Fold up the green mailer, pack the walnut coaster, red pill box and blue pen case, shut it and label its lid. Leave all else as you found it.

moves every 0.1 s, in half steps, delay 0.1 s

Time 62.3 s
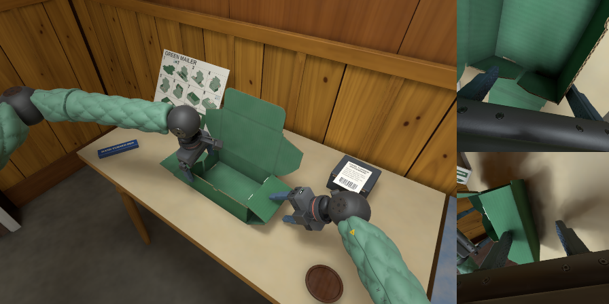C543 R530662362441565548550576459072e570623209 L472658399511598517448520417107e342605413

R455458534490500487500
R449470538490500487500e493464568
R449480538492500489500e490464570
R465488526e493482548 Le513518500
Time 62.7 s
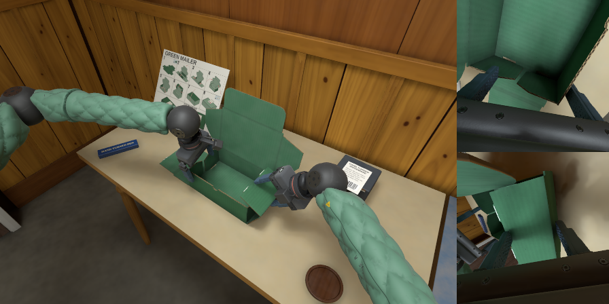C543 R518653371447574542558567454073e568613225 L472658399511598517448520417107e342606413

R486492511499500498500e496498525
Re498502511
R499500498
hold
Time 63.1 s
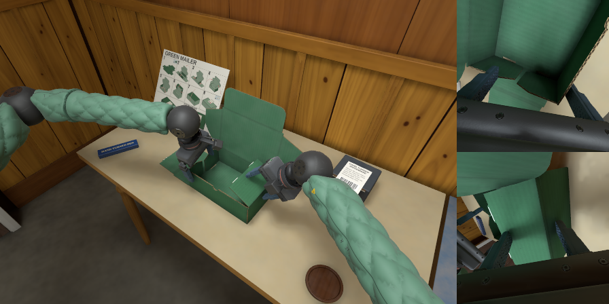C543 R515652373449575541559566453072e568612226 L472658399511598517448520417107e342605413

hold
R499508498496502478482
R500516497492504453500
R499516498491504444500
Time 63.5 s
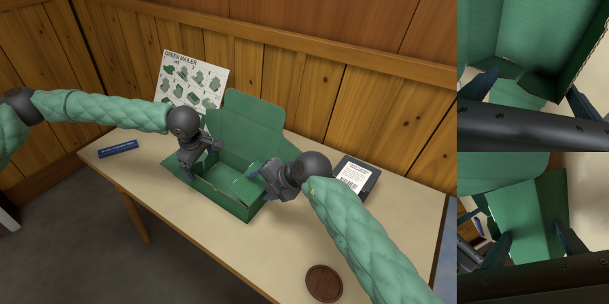C543 R516654373457581540565558451059e567606228 L472658399511598517448520417107e342605413

R496518501491504444491
R501520502493508450500
R502524506495510454500
R504528505495510456500
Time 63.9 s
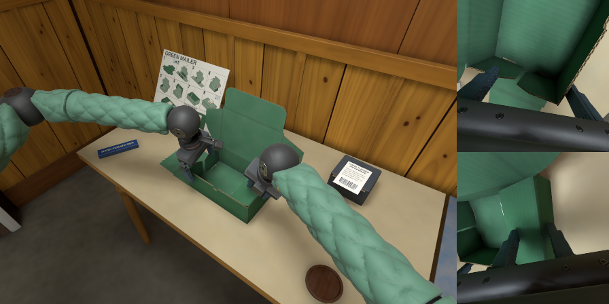C543 R516657372494593536579527445046e564594236 L472658399511598517447520418108e342605413

R505528504496510458496e481468554
R505528504497508470500e485482546
R504534505498506481500e490500537
R505538504500504487500e493512530
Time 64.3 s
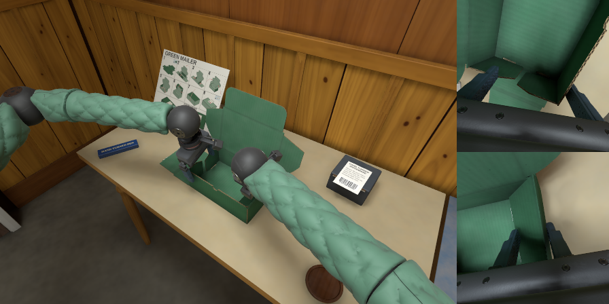C543 R517663374520592534580505440043e561589244 L472658399512598517447520418108e342605413

R506532501500504490486
R508518497
R505510496500500500490
R508508494500500500490
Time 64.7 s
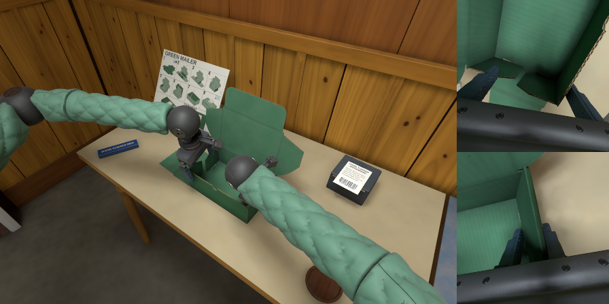C543 R519668373527590533578500438029e560590246 L473658399512598517447521418108e342605413

R508504494500498500490
R508502494498498501490
R510500493500500503490
R508500494500500500490
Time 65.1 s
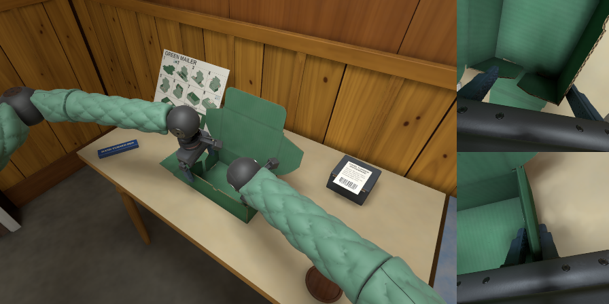C543 R520669373526591533579500438020e561590245 L472658399512598517447521418108e342605413

R507498492500500500491
R505498494500500500492
R504498495500500500493
R502498496499500498494
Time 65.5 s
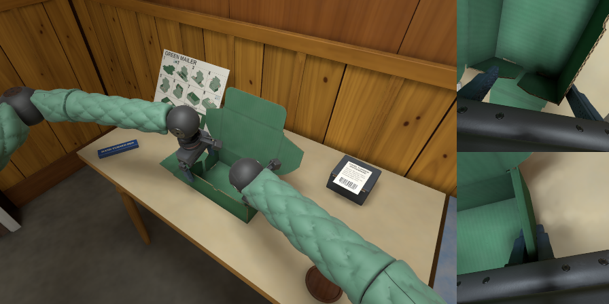C543 R521669372526591533578501438012e561590243 L472658399512598517447521418108e342605413

R502498496499500498494
R502498496500500500495
R502498496500500500495
hold
